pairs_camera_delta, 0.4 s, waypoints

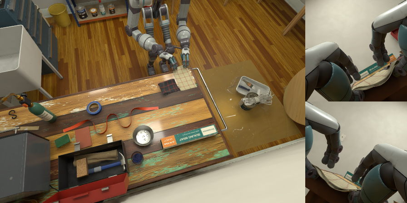R 190 -295 1453, 44 88 19, 28 7 -96, 24, tips 22 37 152, 30 80 154, 6 82 154. L 285 -320 1467, 0 99 14, -2 -14 99, 24, tips 22 -37 152, 30 -80 153, 6 -83 153. Base. Camera 1192, 0 -44 -90

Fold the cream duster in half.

R: grip=+6 thumb thumb_x=-1 thumb_y=-4 thumb_z=+0 index index_x=+0 index_y=+4 index_z=+0 middle middle_x=+0 middle_y=+1 middle_z=+1 | L: position x=+0 y=+0 z=+0 grip=+6 thumb thumb_x=+0 thumb_y=+4 thumb_z=+1 index index_x=+0 index_y=-3 index_z=+1 middle middle_x=+0 middle_y=-1 middle_z=+1 | base forward=+0 left=+0 turn_left=+0.0
